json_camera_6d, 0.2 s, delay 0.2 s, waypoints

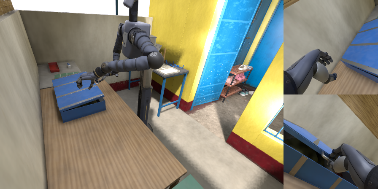R -445 -126 1397, -59 80 9, -60 -35 -72, 0, tips 15 42 123, 22 54 124, 4 54 124, -12 57 122, -27 55 109. L -387 -55 950, -37 80 48, 93 30 21, 40, tips 15 -20 124, 21 -74 126, 4 -74 126, -13 -75 122, -28 -77 110. Base. Camera 806, 7 -85 -52
{"right": {"position": [-0.445, -0.126, 1.397], "rotation": [0.543, 0.477, -0.692, -0.601, -0.355, -0.716], "gripper": 0.000, "thumb": [0.015, 0.042, 0.123], "index": [0.022, 0.054, 0.124], "middle": [0.004, 0.054, 0.124], "ring": [-0.012, 0.057, 0.122], "little": [-0.027, 0.055, 0.109]}, "left": {"position": [-0.387, -0.055, 0.950], "rotation": [-0.022, -0.525, 0.851, 0.929, 0.303, 0.211], "gripper": 0.040, "thumb": [0.015, -0.020, 0.124], "index": [0.021, -0.074, 0.126], "middle": [0.004, -0.074, 0.126], "ring": [-0.013, -0.075, 0.122], "little": [-0.028, -0.077, 0.110]}, "base": [0.000, 0.000, 0.000]}

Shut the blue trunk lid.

{"right": {"position": [-0.437, -0.104, 1.410], "rotation": [0.542, 0.470, -0.696, -0.626, -0.326, -0.708], "gripper": 0.000, "thumb": [0.019, 0.067, 0.110], "index": [0.020, 0.041, 0.118], "middle": [0.004, 0.050, 0.122], "ring": [-0.012, 0.052, 0.120], "little": [-0.025, 0.053, 0.108]}, "left": {"position": [-0.386, -0.055, 0.950], "rotation": [-0.023, -0.524, 0.851, 0.928, 0.305, 0.212], "gripper": 0.040, "thumb": [0.015, -0.020, 0.125], "index": [0.021, -0.073, 0.125], "middle": [0.004, -0.073, 0.125], "ring": [-0.013, -0.075, 0.122], "little": [-0.028, -0.077, 0.110]}, "base": [0.000, 0.000, 0.000]}
